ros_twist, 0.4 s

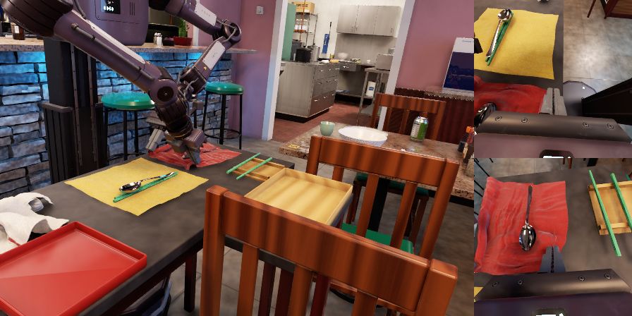R 401 41 26, -1 57 -82, 100 1 -1, 2. L 229 30 27, 1 -67 -74, -100 -1 -1, 2. Base. Camera 987 -743 379, -47 82 -33, 85 52 8

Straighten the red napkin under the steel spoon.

right_twist: {linear: {x: 0.002, y: -0.031, z: -0.007}, angular: {x: 0.00, y: 0.00, z: 0.00}}
right_gripper: {position: 0.003}
left_twist: {linear: {x: 0.009, y: -0.030, z: -0.009}, angular: {x: 0.00, y: 0.00, z: 0.00}}
left_gripper: {position: 0.000}
cmd_vel: {linear: {x: 0.000, y: 0.000}, angular: {z: 0.000}}
